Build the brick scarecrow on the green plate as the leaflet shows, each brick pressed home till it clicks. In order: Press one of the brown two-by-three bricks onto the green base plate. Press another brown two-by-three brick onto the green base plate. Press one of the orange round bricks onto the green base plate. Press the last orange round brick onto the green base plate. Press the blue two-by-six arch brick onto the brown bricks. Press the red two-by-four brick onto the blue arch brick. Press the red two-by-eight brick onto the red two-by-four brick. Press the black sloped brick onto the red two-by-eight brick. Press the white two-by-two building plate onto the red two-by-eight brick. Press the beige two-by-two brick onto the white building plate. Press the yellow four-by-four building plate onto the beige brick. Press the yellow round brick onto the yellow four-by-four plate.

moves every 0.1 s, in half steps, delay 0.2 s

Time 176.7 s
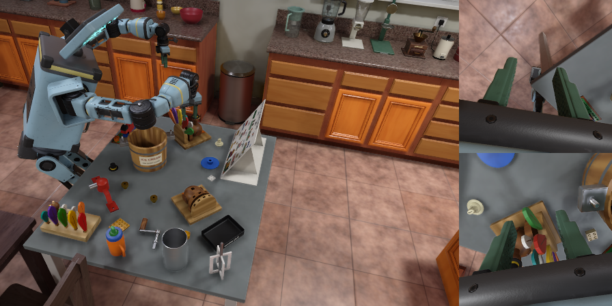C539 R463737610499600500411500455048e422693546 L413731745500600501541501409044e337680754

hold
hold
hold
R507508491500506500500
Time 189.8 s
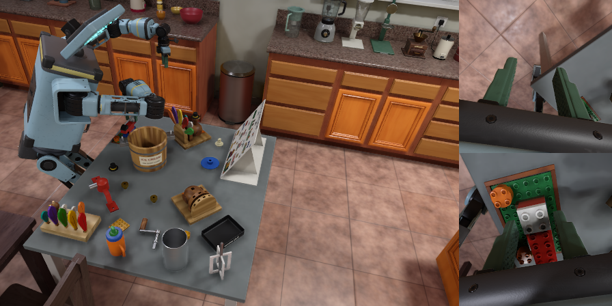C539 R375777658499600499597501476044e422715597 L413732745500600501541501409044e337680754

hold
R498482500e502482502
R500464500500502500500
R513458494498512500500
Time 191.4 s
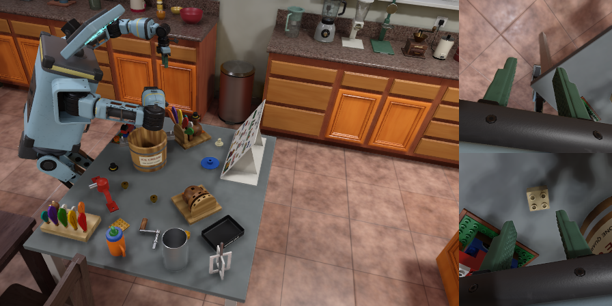C539 R406780642493600494565500424048e426713571 L413732745500600501541501409044e337680754

R500506500500502500500
hold
R500500500
R500504500
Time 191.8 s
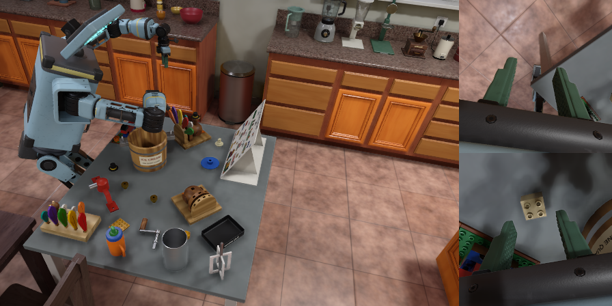C539 R407783642493600494561499421048e426716571 L413732745500600501541501409044e337680754

R496516499
R494530499500502502500
R494544499
R496552499500502500500
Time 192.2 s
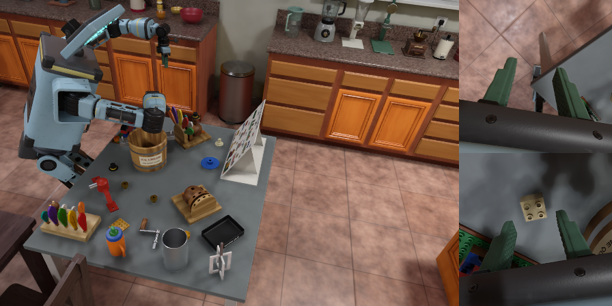C539 R406786642493600494561499421048e426717571 L413732745500600501541501409044e337680754

R498546498
R500532500500500500500
R500516500
R500506500
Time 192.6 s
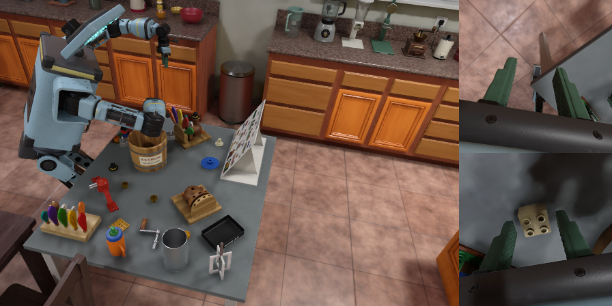C539 R406796642492599494560500420048e424722571 L413732745500600501541501409044e337680754

hold
R500500500500500500460
R500500500500500500460
R500500500500500500460
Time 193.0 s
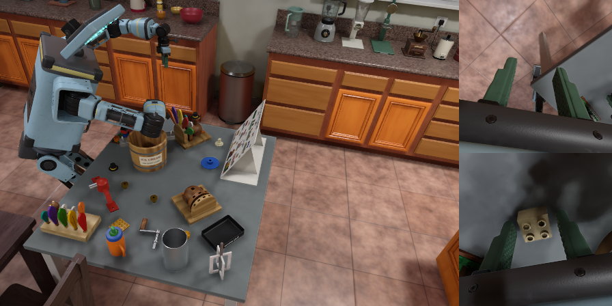C539 R406797642492599494560500420048e424723571 L413732745500600501541501409044e337680754

R500500500500500500490
R500500500500500500490
R500500500500500500490
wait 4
R500480500500498500500e504484501
R496458501500494500500e506472501
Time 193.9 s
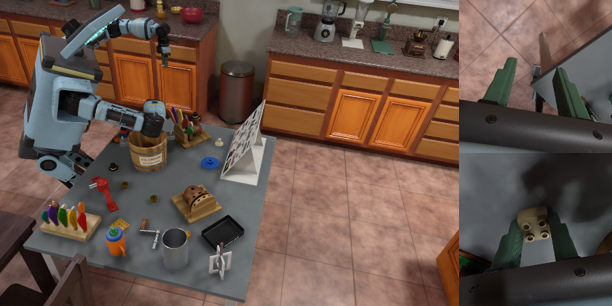C539 R406797642492599494560500420031e424723571 L413732745500600501541501409044e337680754

R482440503500482500500e509466503
R466432506500472500500
R449428510500466500500
R435430513500464500500
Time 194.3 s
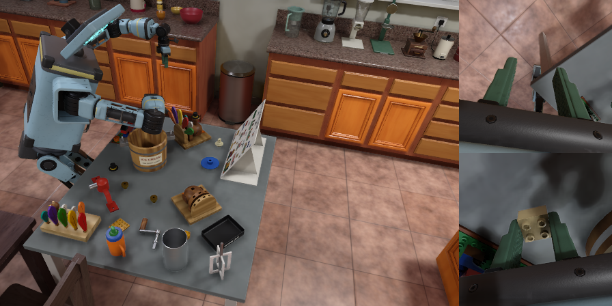C539 R403787642493600493568500426031e425719571 L413732745500600501541501409044e337680754

R425438512498464500500
R421446513498464502500
R419456515500464502500e496476561
R421468513500464502500
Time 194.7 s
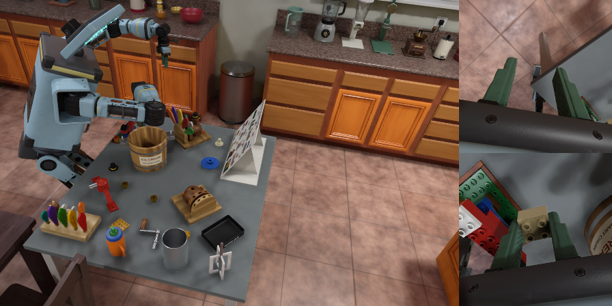C539 R389773644495600491585499447031e426712579 L413732745500600501541501409044e337680754

R437490510498466502500
R457514507498472502500
R478530504500482500500
R492534501500490500500
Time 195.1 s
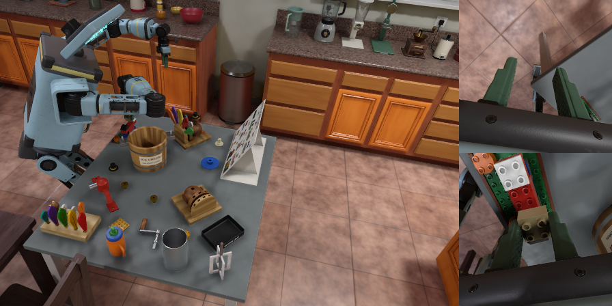C539 R374768647497599490596500471031e425709591 L413732745500600501541501409044e337680754

R498522500
hold
hold
hold
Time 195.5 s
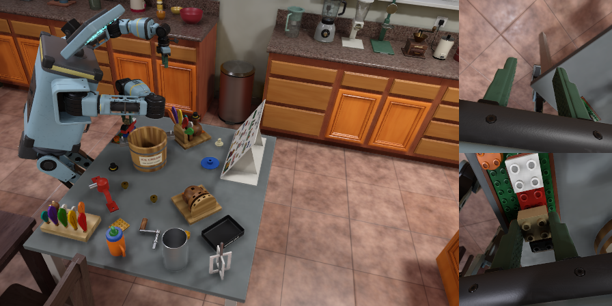C539 R372774647497599489597500478031e424713594 L413732745500600501541501409044e337680754

R502506500502502500500
R502510502502502502500
R502510502502502502500
R503508504
R500510502
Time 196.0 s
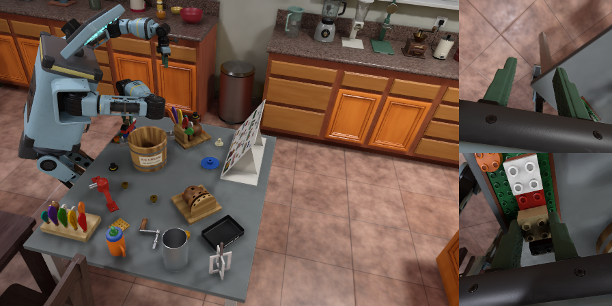C539 R372775647496599490597501476031e424714594 L413732745500600501541501409044e337680754

R500512502
hold
hold
R500510500
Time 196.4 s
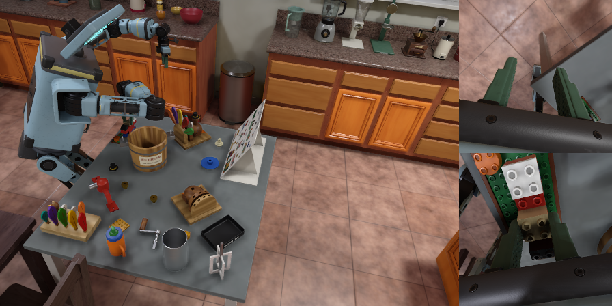C539 R372776647496599491597501476031e424715593 L413732745500600501541501409044e337680754

R500516500
R500522500
R500526500
hold
hold
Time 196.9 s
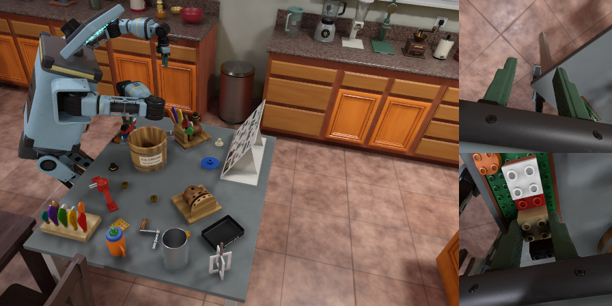C539 R372776647497600491597501476031e424715593 L413732744500600501541501409044e337680754

R500518500
R500510500
R500504500
R500500500
R500498500
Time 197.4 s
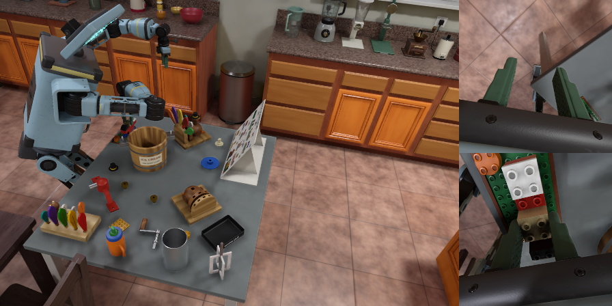C539 R372776647497600491597501476031e424715593 L413732745500600501541501409044e337680754

hold
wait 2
R500500500500500500513
hold
hold
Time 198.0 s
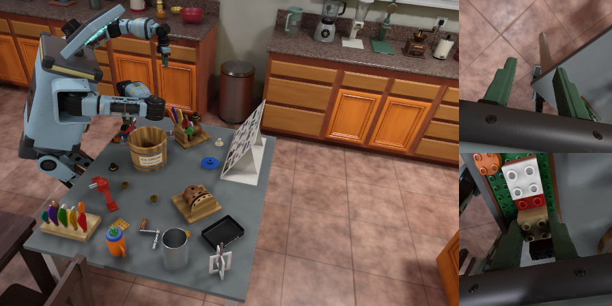C539 R372776647497600491597501476031e424715593 L413732745500600501541501409044e337680754

hold
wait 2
R500478500
R504456497500500500536
R516440477500502500500
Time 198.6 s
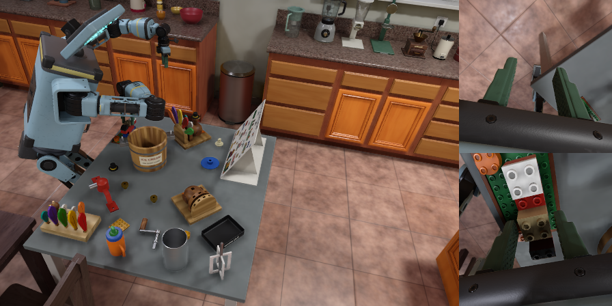C539 R372776647497600491597501476044e424715593 L413732745500600501541501409044e337680754

R529434453500506500500e517454441
R542436432500506500500e516450414
R550446421498506500500
R553452416498506500500
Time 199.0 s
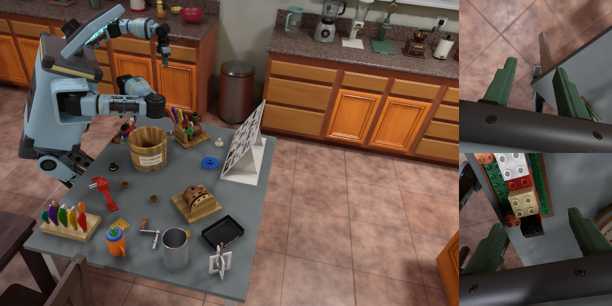C539 R375764642497600491597501474080e426707587 L413732745500600501541501409044e337680754

R553454416500506500500
R553458416498506500500
R555458414498506498500
R555458414498506498500
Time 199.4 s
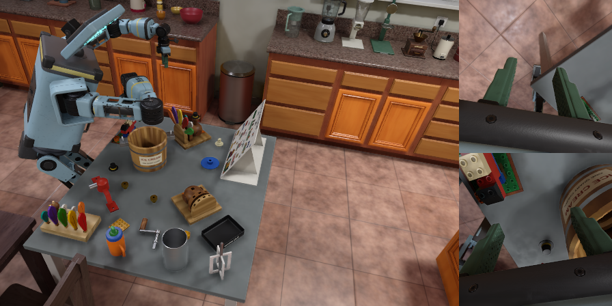C539 R387753625496600492595501470080e427700561 L413732745500600501541501409044e337680754

R553458414498506500500
R555458414498506500500e445482398
R555458414500506498500
R552460412500506500500
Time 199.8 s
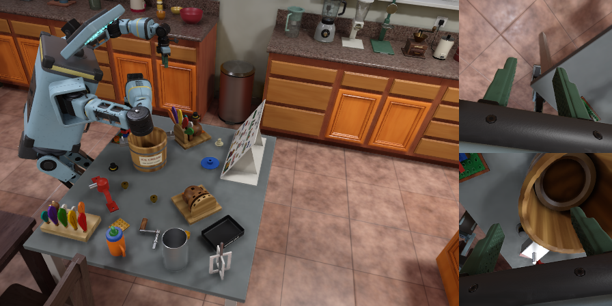C539 R399744606496600491594501466080e418696536 L413732745500600501541501409044e337680754

R550464411498506500500
R548466409498506500500
R543470406498506498500
R530486402498506498500
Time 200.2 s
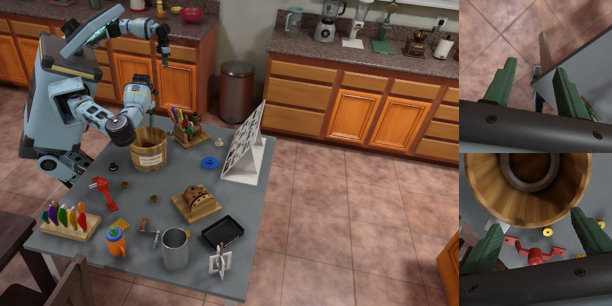C539 R410735587495600492592501461080e404695516 L413732745500600501541501409044e337680754

R515506396498506498500
R499526397498506500500
R488540401498506500500e402520447
R482550406e400520458
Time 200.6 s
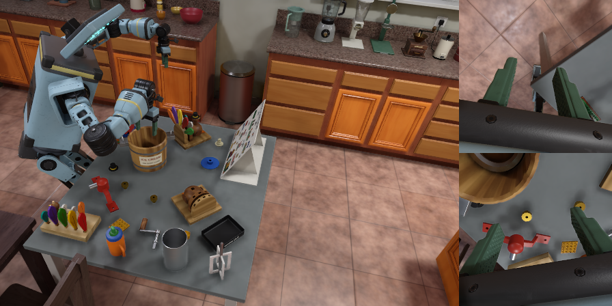C539 R417732565496600492590500457080e388697502 L413732745500600501541501409044e337680754

R481552408500506498500e397518466
R477554409
R475556409498506500500
R477556409498506500500
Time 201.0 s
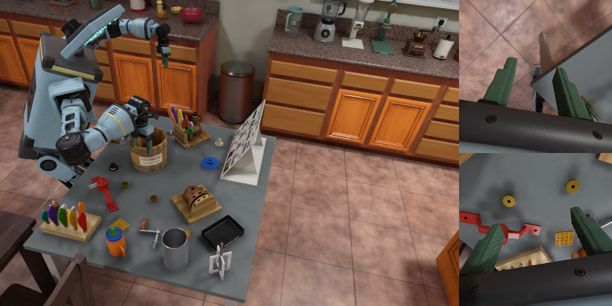C539 R414742544495600492589500454080e365701493 L413732745500600501541501409044e337680754

R477556409498506500500e416506494
R475556409500506500500e425510500
R475556411500506500500e436502502
R475558411498506500500e442502503
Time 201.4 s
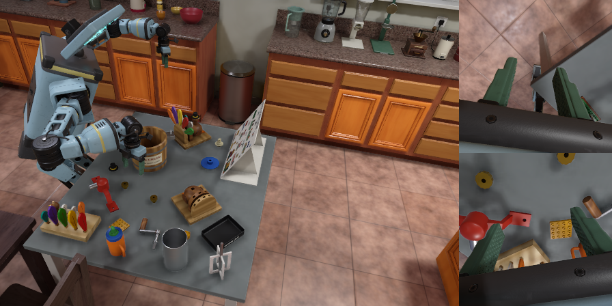C539 R409754524495599491586500450080e345702490 L413732745500600501541501409044e337680754

R477556411498506498500e454500505
R477560411e463504506
R476560415500504500500e470508505
R476564419500506500500e480510503
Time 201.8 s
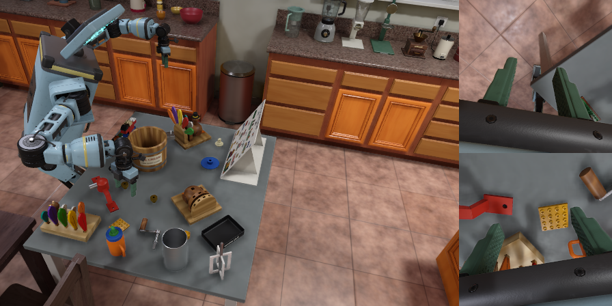C539 R404767504495599491584500446080e332702491 L413732745500600501541501409044e337680754

R482564428498506498500e490510502
R488558451498504500500e502516502
R494546477500504500500
R499524492
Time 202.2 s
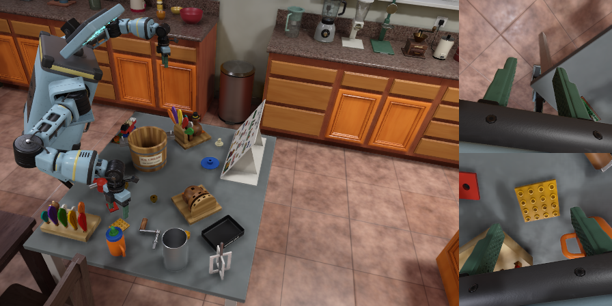C539 R399781487495600492582499443080e328704491 L413732745500600501541501409044e337680754

hold
hold
R500500502
hold
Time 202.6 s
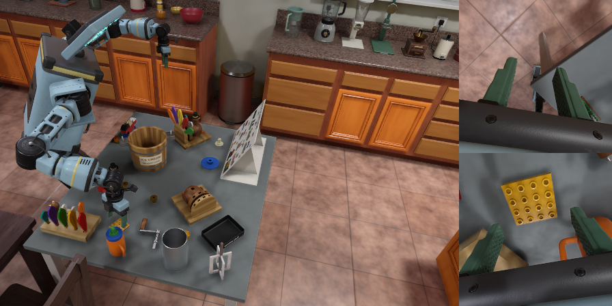C539 R398787483495600492581500441080e329706492 L413732745500600501541501409044e337680755

hold
R501512504
R503526506
R503536506
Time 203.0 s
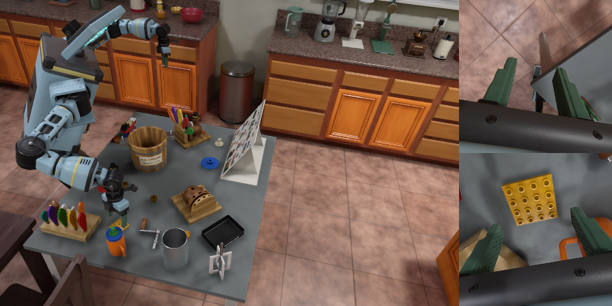C539 R399787484495600492581499441080e329706492 L413732745500600501541501409044e337681755

R503540506500498502500
R501536504
R500528502e506510499
R500516500e498508500
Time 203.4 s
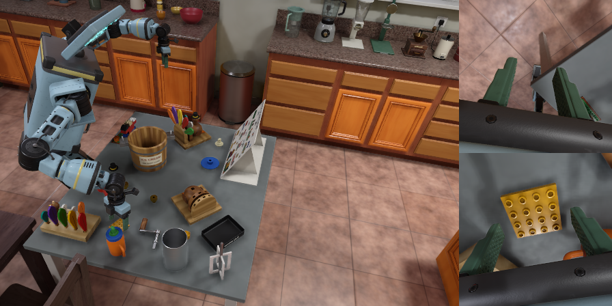C539 R399795485494599492581500442080e332707491 L413732745500600501541501409044e337681755

Re498502500
hold
R500498500500500500460
R500498500500500500460
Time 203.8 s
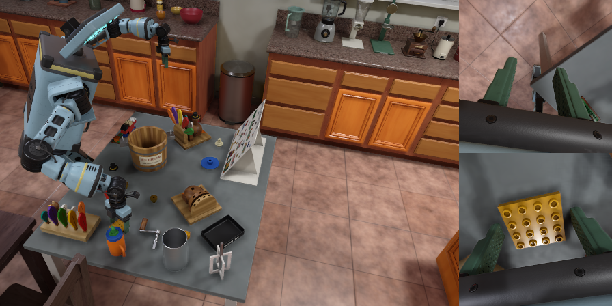C539 R399799485494599492581500442080e333709491 L413732745500600501541501409044e337680754

R500500500500500500460
R500500500500500500460
R500500500500500500490
R500500500500500500490
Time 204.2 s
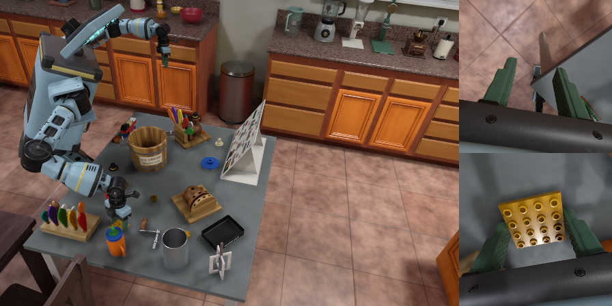C539 R399798485494599492581500442063e333709491 L413732745500600501541501409044e337680754

R500500500500500500490
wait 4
R500480502
R503458508
R507444533500498500500e486484500
R516436558500494500500e498492500
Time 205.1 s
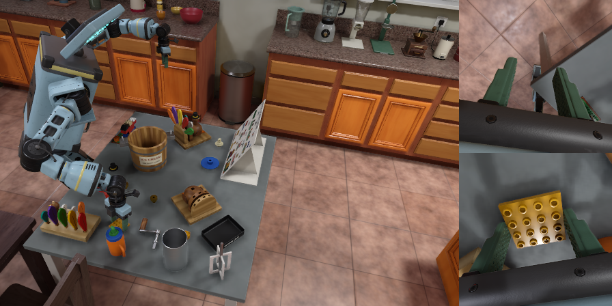C539 R399795485494599492581500442063e333708491 L413732745500600501541501409044e337680754

R521436576498494500500
R522440584500494500500
R524444587500494500500e528492495
R525446589500494500500e542500497
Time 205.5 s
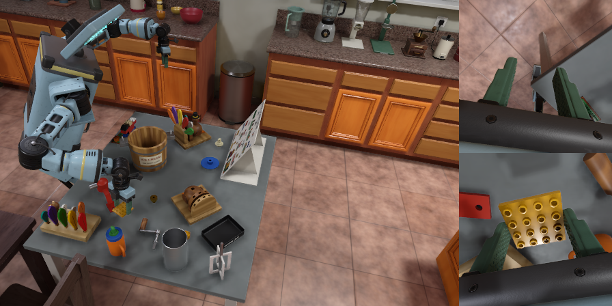C539 R402782499495599490583499445063e332705491 L413732745500600501541501409044e337680754

R525448591502494500500e548504498
R525448591502494500500e557502499
R525448593e569500501
R525448591500496500500
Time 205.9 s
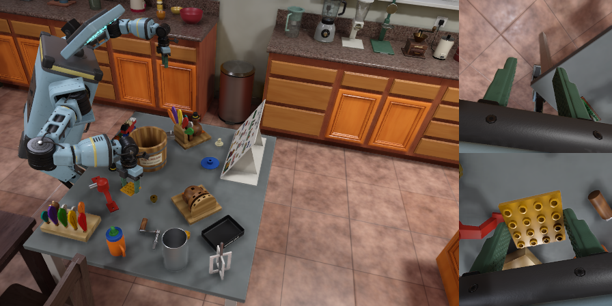C539 R407770518495599490586499449063e340704490 L413732745500600501541501409044e337680754

R523450591500494502500
R523450593500494502500
R522454596502494500500
R518458596502494500500
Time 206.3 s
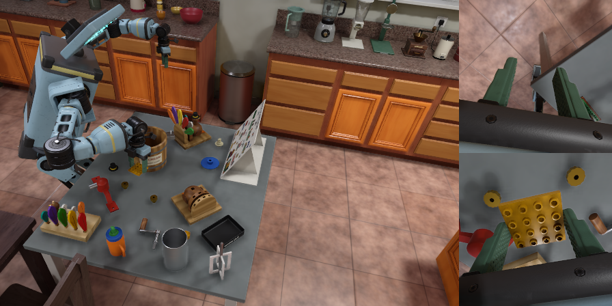C539 R412758539495599490588500452063e356703491 L413732745500600501541501409044e337680754

R512462599500494500500
R511466602500494500500
R505472605500494500500
R501478605502494500500
